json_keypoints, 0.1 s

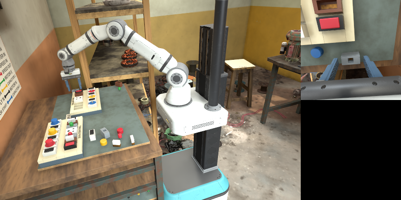R 636 -328 53, -1 0 -100, 100 -2 -1, 60. Base. Camera 485 962 566, -23 -85 -47, -95 30 -7
{"arm": {"points": [636.4, -328.0, 173.3, 595.7, -327.2, 53.5, 675.7, -328.5, 53.1]}, "base": [0.0, 0.0, 0.000]}

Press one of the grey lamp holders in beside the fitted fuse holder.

{"arm": {"points": [636.4, -328.0, 163.3, 607.6, -327.5, 43.5, 663.7, -328.0, 43.2]}, "base": [0.2, 0.0, 0.000]}
